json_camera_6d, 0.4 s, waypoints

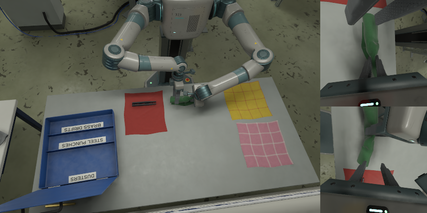R 97 -51 1227, -1 66 75, 12 75 -65, 55. L 211 -52 1291, -8 9 99, -10 -99 8, 15. Base. Camera 2045, 4 -45 -89
{"right": {"position": [0.097, -0.051, 1.227], "rotation": [0.992, -0.085, 0.091, 0.124, 0.749, -0.651], "gripper": 0.055}, "left": {"position": [0.211, -0.052, 1.291], "rotation": [-0.992, 0.089, -0.084, -0.096, -0.992, 0.079], "gripper": 0.015}, "base": [0.000, 0.000, 0.000]}

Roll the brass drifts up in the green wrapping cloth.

{"right": {"position": [0.123, -0.067, 1.245], "rotation": [0.992, -0.084, 0.091, 0.122, 0.525, -0.842], "gripper": 0.058}, "left": {"position": [0.210, -0.055, 1.290], "rotation": [-0.992, 0.087, -0.090, -0.063, -0.970, -0.235], "gripper": 0.008}, "base": [0.000, 0.000, 0.000]}
